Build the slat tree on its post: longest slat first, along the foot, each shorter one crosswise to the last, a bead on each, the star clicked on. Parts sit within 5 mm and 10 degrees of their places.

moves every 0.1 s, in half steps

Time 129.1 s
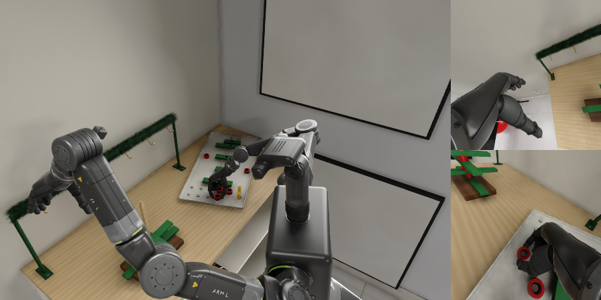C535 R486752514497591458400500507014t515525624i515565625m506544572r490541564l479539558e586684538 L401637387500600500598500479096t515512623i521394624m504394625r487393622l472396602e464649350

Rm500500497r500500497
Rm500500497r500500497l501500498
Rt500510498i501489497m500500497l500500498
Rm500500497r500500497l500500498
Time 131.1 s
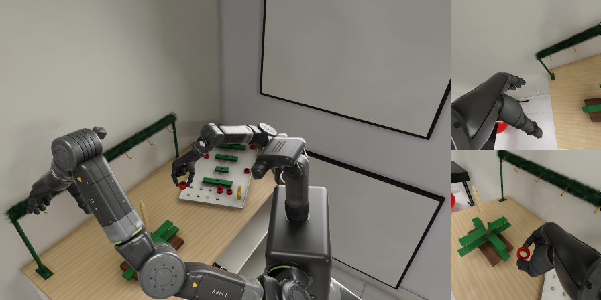C535 R454700476493591458401500517014t515525624i516564625m507545563r490543556l478542551e536689540 L401638386500600500598500479096t515512623i521394624m504394625r487393622l472396602e464649350

R435424418500506500500
R438428414500506500500
R436432412502506500500e396450434
R436438408502506502500e406444427
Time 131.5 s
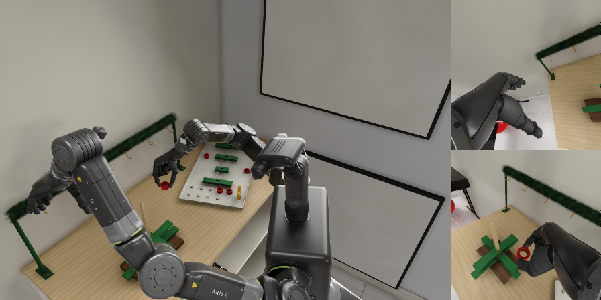C535 R441686460492591459402501521014t515525624i516564625m507545563r490543556l478542551e513681529 L401637386500600500598500479096t515512623i521394624m504394625r487393622l472396602e464649350

R440448408500506502500
R448466409
R457480420500504502500
R468490437t502511498
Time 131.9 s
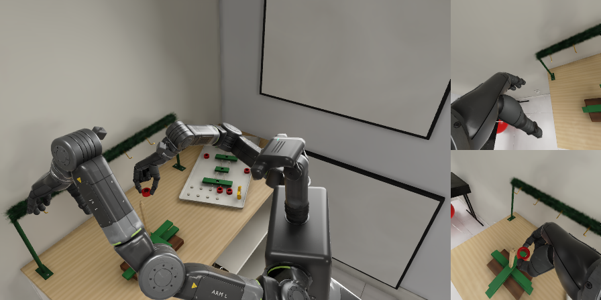C535 R431679445491591459403501523014t515525624i516564625m507545563r490543556l478542551e498673515 L401638386500600500598500479096t515512623i521394624m504394625r487393622l472396602e464649350

R481496462
R494498481
hold
hold
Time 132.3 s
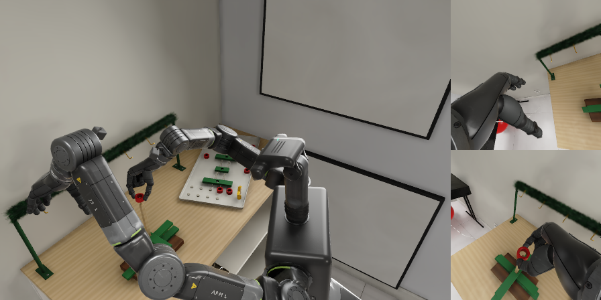C535 R427678438490591459403500524014t516525624i516565625m507545563r490543556l478542551e495672510 L401638386500600500598500479096t515512623i521394624m504394625r487393622l472396602e464649350

hold
hold
hold
R502498502
R504498502
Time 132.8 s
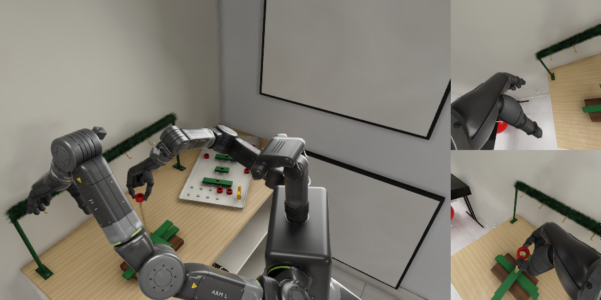C535 R427678438489591459403500524014t516525624i516565625m507545563r490543556l478542551e495672511 L401638386500600500598500479096t515512623i521394624m504394625r487393622l472396602e464649350

hold
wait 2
R502498500500502498500
R502502502498502498500
R502506500
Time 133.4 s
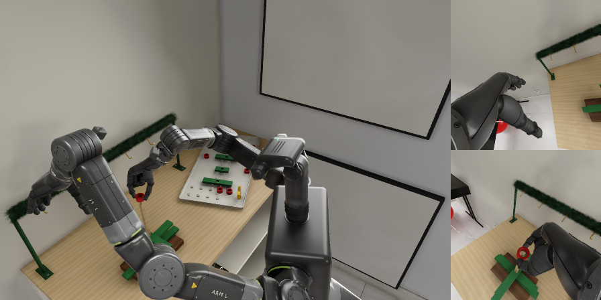C535 R427679439490591459403501525014t516525624i516565625m507545563r490543556l478542551e495672511 L401638386500600500598500479096t515512623i521394624m504394625r487393622l472396602e464649350

R502510500
R502510500
R502510500
R502510500
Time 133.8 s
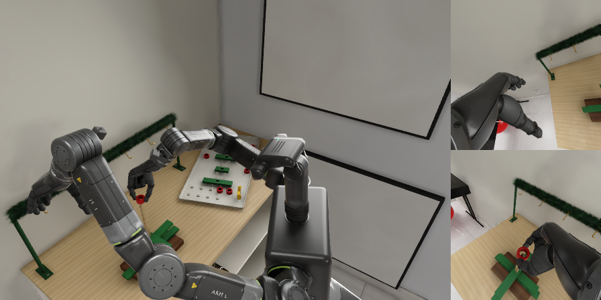C535 R427681439490590459403501525014t516525624i516565625m507545563r490543556l478542551e495674511 L401638386500600500598500479096t515512623i521394624m504394625r487393622l472396602e464649350

R502510500
R502512500
R502512500t500511497
R502512500
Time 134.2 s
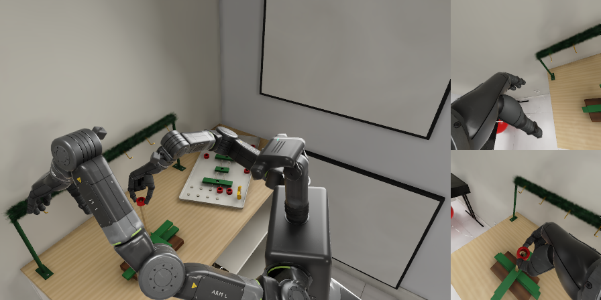C535 R427683439490590459403501525014t516525624i516565625m507545563r490543556l478542551e496675512 L401638386500600500598500479096t515512623i521394624m504394625r487393622l472396602e464649350

R502510500
R502510498
R502508498
hold
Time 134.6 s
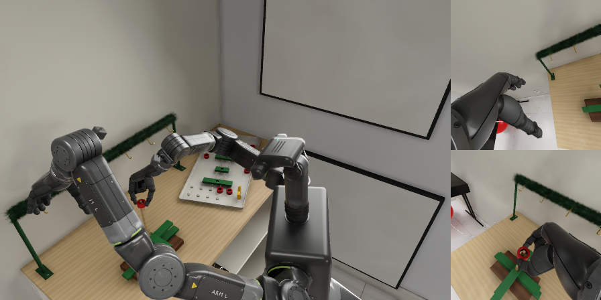C535 R427686439490590459403501525014t515526624i516565625m507545563r490543556l478542551e496677512 L401638386500600500598500479096t515512623i521394624m504394625r487393622l472396602e464649350

hold
hold
R502522500
R502552500e507528515
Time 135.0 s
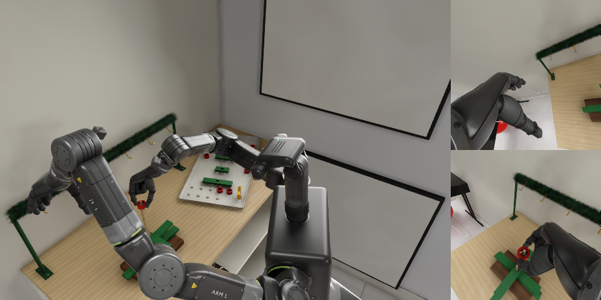C535 R427689439490591459403501525014t515526624i516565625m507545563r490543556l478542551e496677513 L401637386500600500598500479096t515512623i521394624m504394625r487393622l472396602e464649350

R502582500e508540517
R502596500
R502602500
R502604500
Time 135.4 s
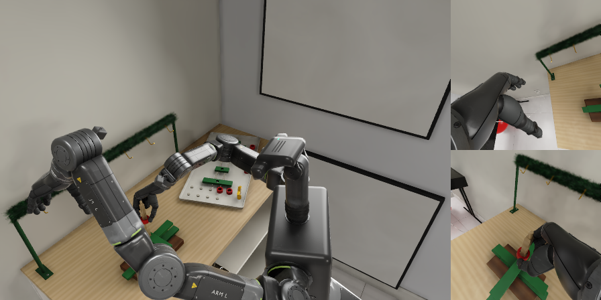C535 R427708439490590459403501525014t515526624i516565625m507545563r490543556l478542551e497687516 L401638386500600500598500479096t515512623i521394624m504394625r487393622l472396602e464649350

R502594500
R502578500
R504556498
R502534498t500508498i501493498e504514504
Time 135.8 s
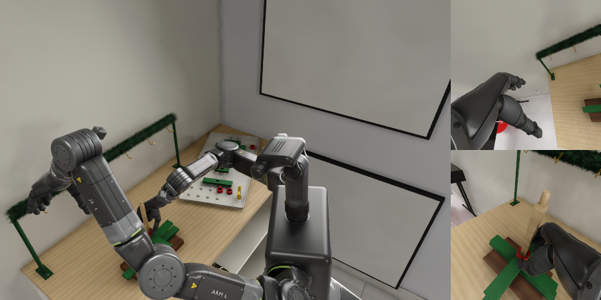C535 R427722439490590458403501525014t515526624i516565625m507545563r490543556l478542551e499696517 L401638386500600500598500479096t515512623i521394624m504394625r487393622l472396602e463649350

R502516498t500503500i500497500
Rt500499500i500501500
Rt500499500i500501500
Rt500498500i500502500
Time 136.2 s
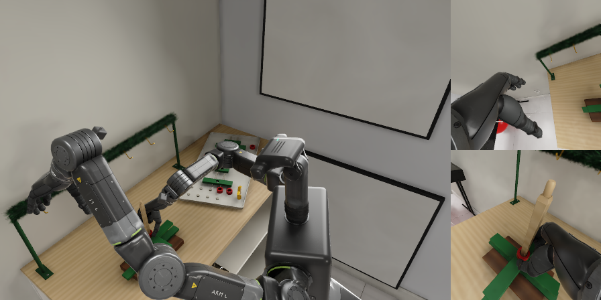C535 R427723439490590459403501525017t515524624i515567625m507545563r490543556l478542551e499696518 L401637386500600500598500479096t515512623i521394624m504394625r487393622l472396602e464649350

Rt500498500i500502500
Rt500497500i500503500
R502498500t500498500i500504500m500499503r500499502l500499502
Rm500499507r500499503l500499503
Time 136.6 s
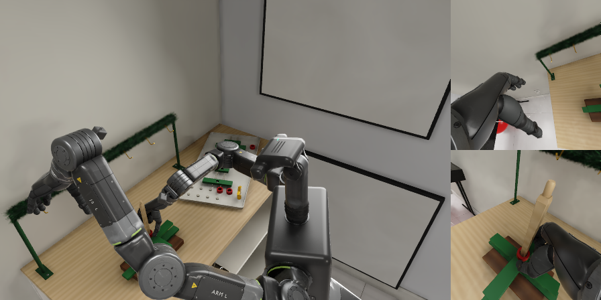C535 R427723439490590459403501525021t515522624i515571625m507544565r490542557l478542552e499696518 L401638386500600500598500479096t515512623i521394624m504394625r487393622l472396602e464649350

Rm500498507r500498507l501498505
Ri500501500m500500506r500500505l501499503
Rm500500505r500500503l501498504
Rr500500502
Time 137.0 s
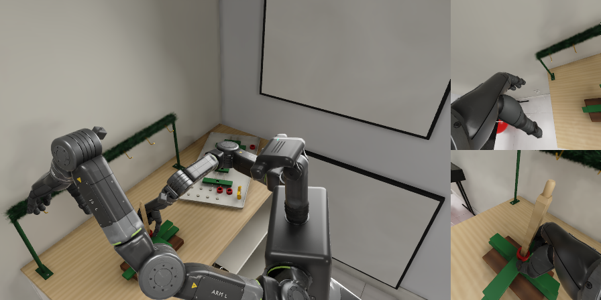C535 R427723439490590459403501525021t515521624i515572626m507543573r490541562l478539557e499696518 L401638386500600500598500479096t515512623i521394624m504394625r487393622l472396602e464649350

Rr500500502l501499503
Rr500500502
Rr500500502
R503490506l500500501
R506478519
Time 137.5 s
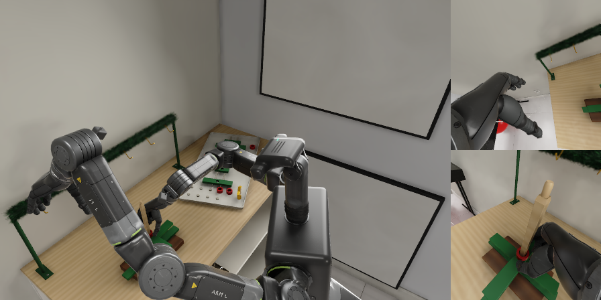C535 R427723439490590459403501525021t515521624i515572626m507543574r490541565l479539559e499696518 L401638386500600500598500479096t515512623i521394624m504394625r487393622l472396602e464649350

R512466539r500499501
R522458560500504500500
R533464581500512500500
R543474596500518500500
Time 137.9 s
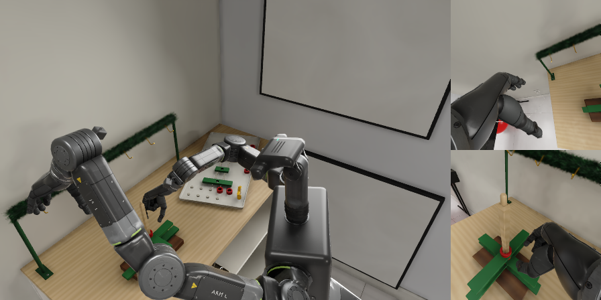C535 R432716452488590459405501530021t515521624i515572626m507543574r490540566l479539560e506693524 L401637386500600500598500479096t515512623i521394624m504394625r487393622l472396602e464649350

R548488609500524500500e583492558
R552498611500526500500e593494557
R552504609500528500500e594496549
R552508609500528500500e596500543
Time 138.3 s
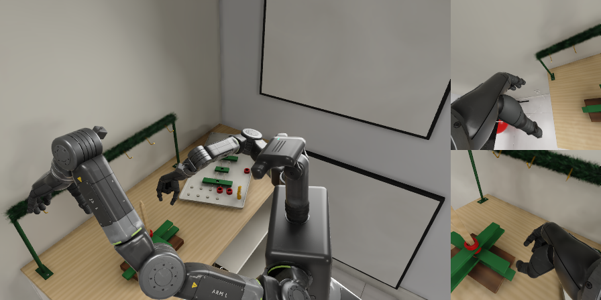C535 R441716474480590462411500546021t515521624i515572626m507543574r490540566l479539560e524692535 L401637386500600500598500479096t515512623i521394624m504394625r487393622l472396602e464649350

R552510607500528498500e597500537
R552512607500530498500e596500529
R552512607500530500500e600498523
R554512608502530500500e601494517
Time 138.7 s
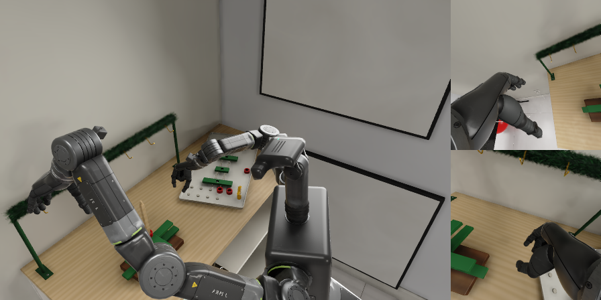C535 R451719495473590466422501563021t515521624i515572626m507543574r490540566l479539560e543692542 L401637387500600500598500479096t515512623i521394624m504394625r487393622l472396602e464649350

R554512608502530500500
R552512605502530498500
R550514605500530500500
R552512607500530500500
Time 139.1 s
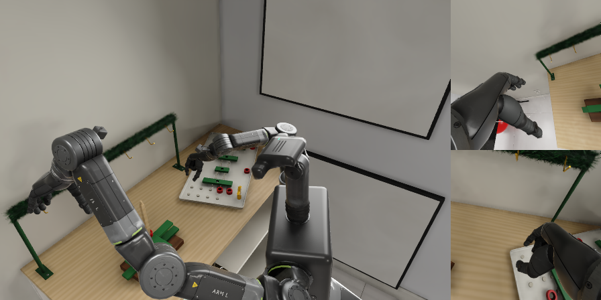C535 R459721514468590471434501575021t515521624i515572626m507543574r490540566l479539560e562691543 L401637387500600500598500479096t515512623i521394624m504394625r487393622l472396602e464649350

R552512607500530500500
R552512607500530498500
R552512607502530500500
R552514607502530500500
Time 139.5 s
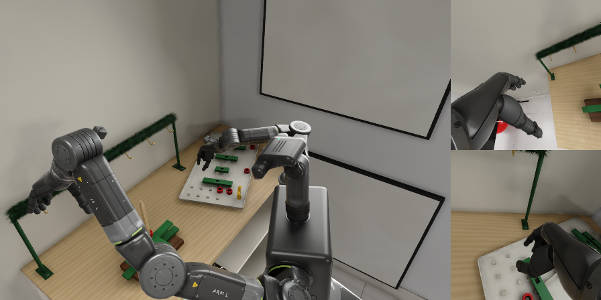C535 R470725538462590479453501588021t515521624i515572626m507543574r490540566l479539560e577688541 L401637387500600500598500479096t515512623i521394624m504394625r487393622l472396602e464649350

R552512605502530500500e551494487
R552512605500530500500
R552512607500530500500
R552514607500530500500
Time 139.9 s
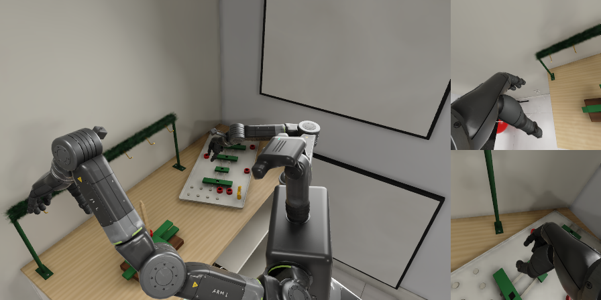C535 R480728559459590487471501596021t515521624i515572626m507543574r490540566l479539560e586686538 L401637387500600500598500479096t515512623i521394624m504394625r487393622l472396602e463649350

R550512605502530498500
R550512605502532500500
R550514605502532500500
R552516607500530500500
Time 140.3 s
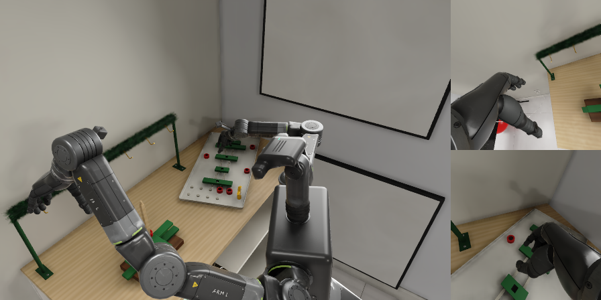C535 R489731581457590496492501600021t515521624i515572626m507543574r490540566l479539560e589685537 L401637386500600500598500479096t515512623i521394624m504394625r487393622l472396602e463649350

R552518607500530498500
R550522605502530500500
R545526597502528500500
R542532588502526500500
